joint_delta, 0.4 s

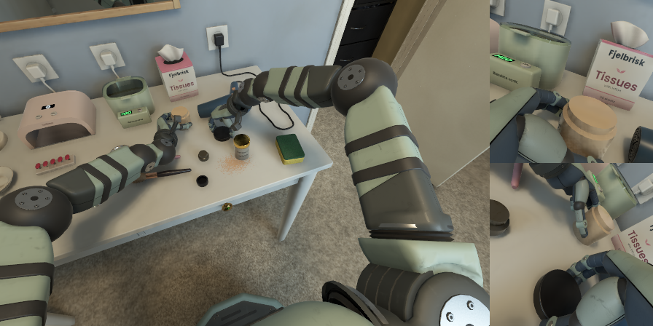R joints 112 22 35 70 12 -22 -62, 649 -151 12, 0 0 -100, 75 66 0, 51, tips 13 6 105, 20 71 106, 5 68 105, -8 37 46. L joints 89 5 58 59 7 34 18, 739 -32 25, 56 -72 -42, -79 -61 -1, 59, tips 13 -2 105, 20 -74 105, 5 -74 105, -9 -36 47. Torso joints 576. Camera 125 -28 541, 57 -22 -80, -36 -93 0

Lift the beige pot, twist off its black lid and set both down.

R500499500500501499500485t501520498i499490499m500491498r500500500 L501500500501500500500521t500509500i500489500m500488500r500502506
